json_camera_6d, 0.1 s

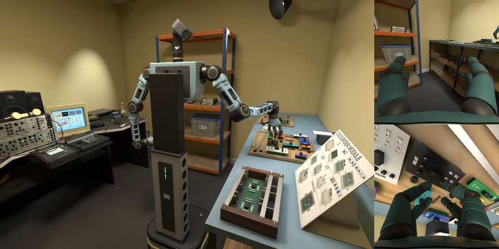R 626 77 1339, 26 92 29, -12 -27 96, 17, tips 18 -17 131, 19 17 131, -19 17 131, -19 -17 131. L -210 107 1607, 85 -25 46, 51 20 -84, 112, tips 19 66 131, 19 -66 131, -19 -66 131, -19 66 131. Base. Camera 1401, -2 -96 -28
{"right": {"position": [0.626, 0.077, 1.339], "rotation": [-0.959, 0.281, -0.044, -0.122, -0.267, 0.956], "gripper": 0.017, "thumb": [0.018, -0.017, 0.131], "index": [0.019, 0.017, 0.131], "middle": [-0.019, 0.017, 0.131], "ring": [-0.019, -0.017, 0.131]}, "left": {"position": [-0.210, 0.107, 1.607], "rotation": [-0.120, -0.947, -0.298, 0.509, 0.199, -0.838], "gripper": 0.112, "thumb": [0.019, 0.066, 0.131], "index": [0.019, -0.066, 0.131], "middle": [-0.019, -0.066, 0.131], "ring": [-0.019, 0.066, 0.131]}, "base": [0.000, 0.000, 0.000]}

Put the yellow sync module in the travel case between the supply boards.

{"right": {"position": [0.664, 0.055, 1.412], "rotation": [-0.753, 0.423, -0.504, -0.623, -0.212, 0.753], "gripper": 0.017, "thumb": [0.018, -0.017, 0.131], "index": [0.019, 0.017, 0.131], "middle": [-0.019, 0.017, 0.131], "ring": [-0.019, -0.017, 0.131]}, "left": {"position": [-0.210, 0.107, 1.607], "rotation": [-0.121, -0.947, -0.298, 0.509, 0.199, -0.838], "gripper": 0.112, "thumb": [0.019, 0.066, 0.131], "index": [0.019, -0.066, 0.131], "middle": [-0.019, -0.066, 0.131], "ring": [-0.019, 0.066, 0.131]}, "base": [0.000, 0.000, 0.000]}
